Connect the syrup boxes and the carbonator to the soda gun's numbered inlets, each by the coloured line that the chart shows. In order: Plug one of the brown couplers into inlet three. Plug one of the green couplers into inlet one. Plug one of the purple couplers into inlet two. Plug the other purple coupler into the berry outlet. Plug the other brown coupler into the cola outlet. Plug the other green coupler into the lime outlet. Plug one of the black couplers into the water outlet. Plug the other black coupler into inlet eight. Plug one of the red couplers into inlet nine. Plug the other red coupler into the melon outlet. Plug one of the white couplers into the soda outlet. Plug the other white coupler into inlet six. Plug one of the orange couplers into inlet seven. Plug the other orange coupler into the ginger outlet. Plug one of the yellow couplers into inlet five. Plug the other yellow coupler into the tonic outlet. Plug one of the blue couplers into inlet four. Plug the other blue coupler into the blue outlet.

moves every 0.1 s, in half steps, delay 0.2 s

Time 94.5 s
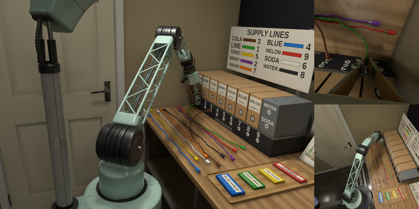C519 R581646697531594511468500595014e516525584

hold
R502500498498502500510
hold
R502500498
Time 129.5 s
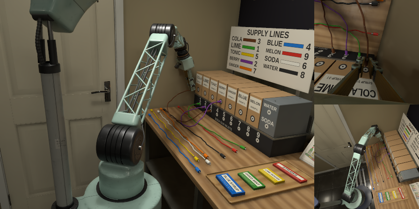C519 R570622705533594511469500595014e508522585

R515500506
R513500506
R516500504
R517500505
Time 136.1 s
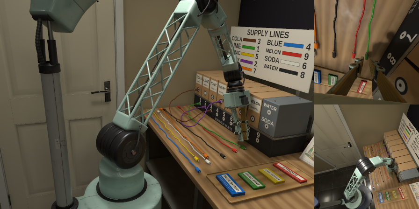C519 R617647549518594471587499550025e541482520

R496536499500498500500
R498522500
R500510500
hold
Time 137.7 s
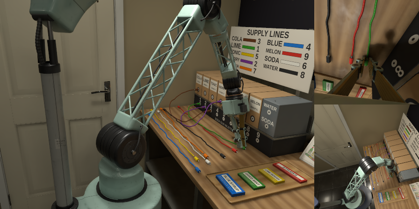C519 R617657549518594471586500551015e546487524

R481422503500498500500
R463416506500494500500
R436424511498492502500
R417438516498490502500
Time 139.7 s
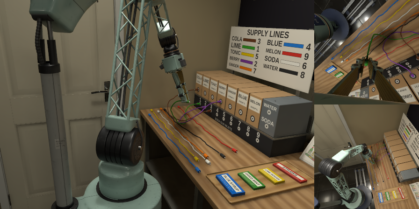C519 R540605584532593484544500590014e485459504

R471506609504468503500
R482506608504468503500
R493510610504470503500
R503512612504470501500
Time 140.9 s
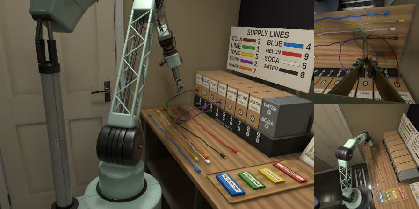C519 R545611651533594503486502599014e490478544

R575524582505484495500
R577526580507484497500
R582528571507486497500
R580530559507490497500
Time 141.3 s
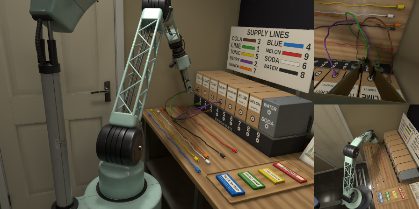C519 R560616669532595506474502597014e500490558

R563524538
R544516519
R525508508
R516508504
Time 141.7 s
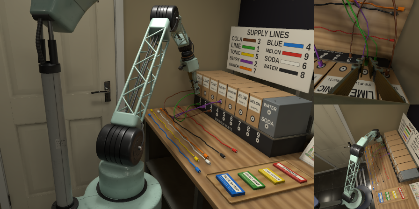C519 R575621680531595510469501595014e509501567

R510504501
hold
hold
R500502500
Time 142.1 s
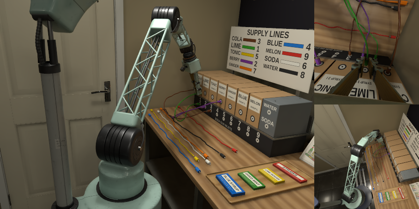C519 R578622681533594511468500595014e511503567

hold
hold
hold
hold
hold
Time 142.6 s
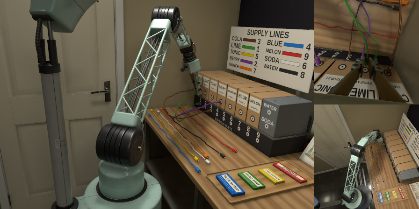C519 R578622681533594511468500595014e511503567

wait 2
R514498504
R527498508
R527500510
R519500507500500500500
R515500506
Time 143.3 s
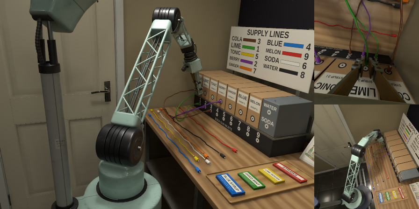C519 R581622682532594511468500595014e513504568

R516500504
R517500507
R519500507
R517500507
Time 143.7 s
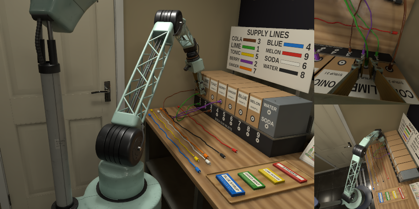C519 R584622683532594510469500595014e515507570

hold
hold
R502500502
R496500499
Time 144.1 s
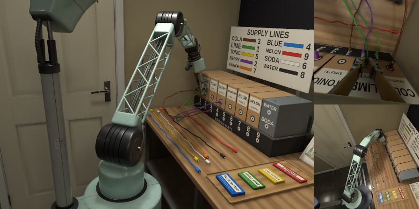C519 R585622683531595510468500595014e516508570

hold
hold
hold
R504500501500500500510
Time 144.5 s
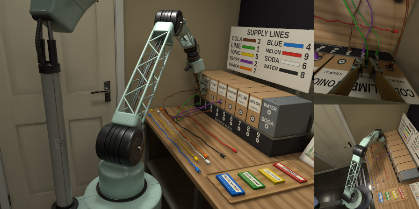C519 R585622683533594511468500595014e515506569

hold
hold
hold
hold
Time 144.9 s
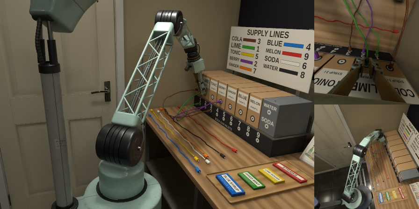C519 R585622683532594511468500595017e515507570

hold
R484482496
R470462485500502500500
R459448461500508500500
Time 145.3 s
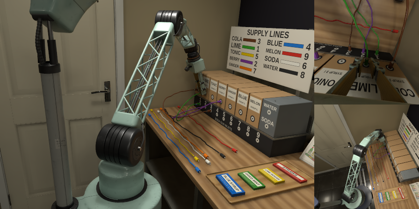C519 R585622683532594511468500595025e515507570

R463456440498514500500
R478472416498520500500
R495490400498528502500
R506500394497532504500
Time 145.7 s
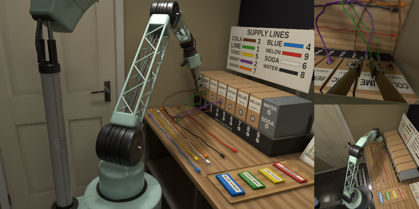C519 R577612673534593510475499597025e510497562

R504500393495532503500
R506502392496532501500
R509504390496534501500
R506504392495534503500
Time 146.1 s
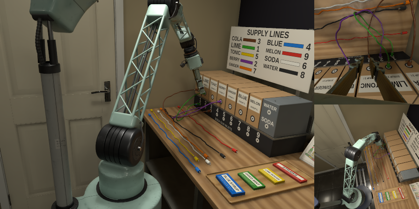C519 R578611650535594503497498600025e507486549

R506504394493532503500
R506508392494532501500
R506512392496532501500
R506514394496532501500
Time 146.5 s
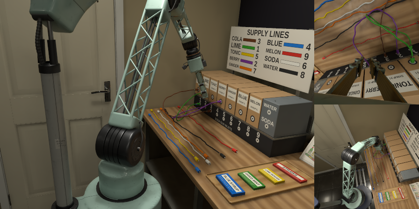C519 R579612627534594495521498598025e507478538

R508516394496534501500
R506518394495534503500
R506520392493532503500
R506524396494532501500
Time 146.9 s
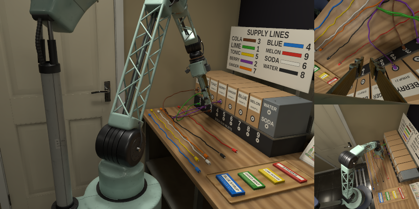C519 R580616603532594487544497590025e507472528

R505528398496532501500
R506530396496530501500
R506530396496530501500
R505532398496532501500
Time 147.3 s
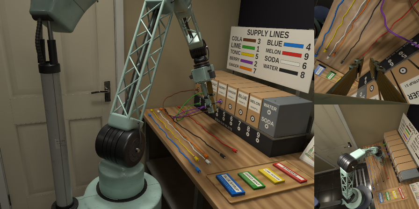C519 R581620583528594481561498579025e508469519

R505534398496532501500
R505534400498530502500
R505534400498530500500
R505534398496530499500
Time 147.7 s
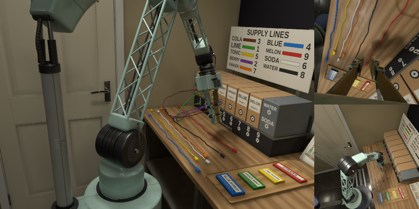C519 R583628557521594474579499561025e512467513

R505536400496528499500
R508544408498526502500
R507552424498520502500
R507546453496512499500
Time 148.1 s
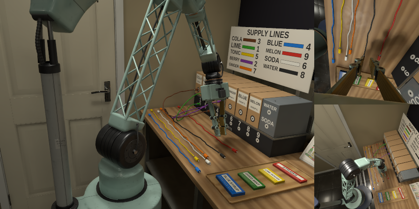C519 R584636535515594470590499543025e517466506

R503534478
R503522492
R503514494
R500506498
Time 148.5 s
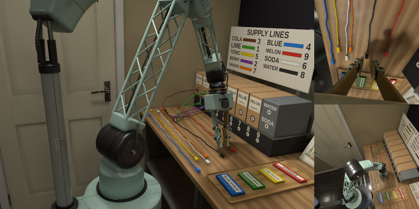C519 R585645526512594468594500535025e524469507

R500504500
hold
hold
hold
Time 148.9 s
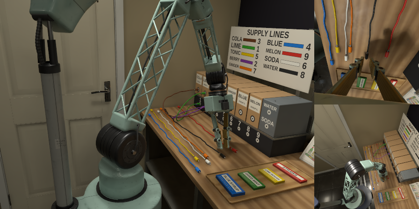C519 R585647526512594468594500535025e525470508

R500522502
R497544504500502500500
R497548506
R497536504502502500500
R500522502
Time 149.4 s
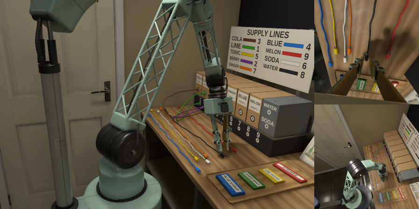C519 R585652526512594467594500535025e528472511

R500510500
R498502500
R500502500500500500500
hold
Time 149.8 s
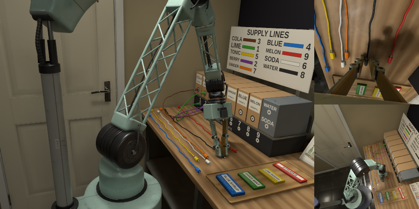C519 R584657527512594468594500534025e532475514

R500500500500500500475
hold
hold
hold
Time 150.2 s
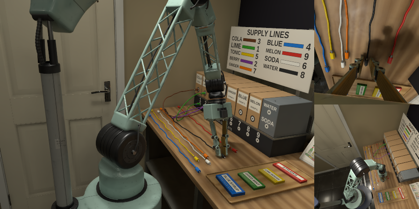C519 R584657527512594468594500534023e532475514

hold
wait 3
R500476500
R500450500
R501422494
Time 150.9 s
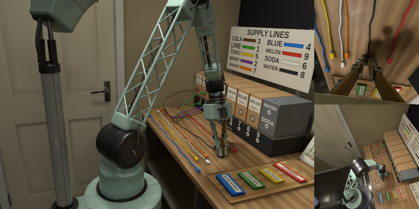C519 R584657527512594468594500534014e532475514

R504408488
R507398479
R511398469
R513400466
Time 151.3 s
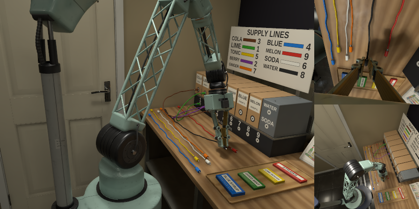C519 R585642526512594469594499534014e522467504

R514402464
R514402462
R514400462
R514400464
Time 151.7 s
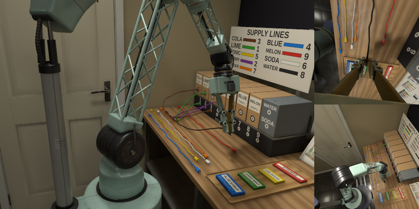C519 R587619519512595470594499534014e510459489

R514402464
R514402464
R514400464
R514400462
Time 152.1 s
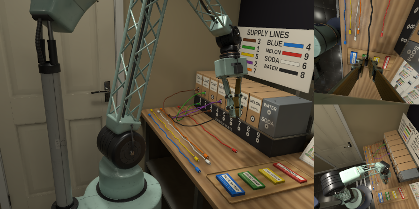C519 R590597510512595470594499534014e499455477

R514400462
R514402464
R514402464
R516402464
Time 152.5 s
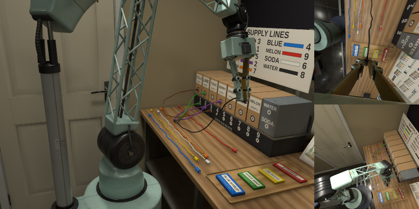C519 R593575502512595470594499534014e490453469

R516400464
R515402468496496499500
R518406476496490499500
R516430498494478499500
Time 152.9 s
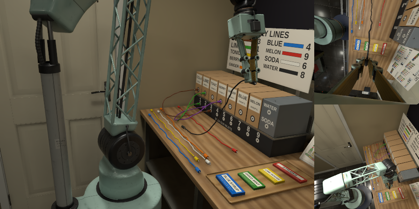C519 R596553494512595470594499534014e484452464

R517460521494468499500
R517480533496464499500
R517486535500464500500
R517490533502464498500
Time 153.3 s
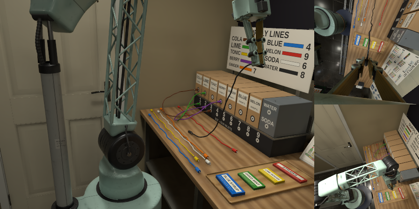C519 R599537493517594470587500549014e481451462

R515492533502462498500
R515496533502462498500
R515496533502464498500
R515498533502464498500
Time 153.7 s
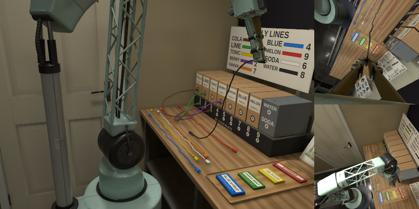C519 R603535501524594475570501571014e480451463

R515498533502462498500
R515502533502462500500
R513508532502464500500
R515520533502464498500
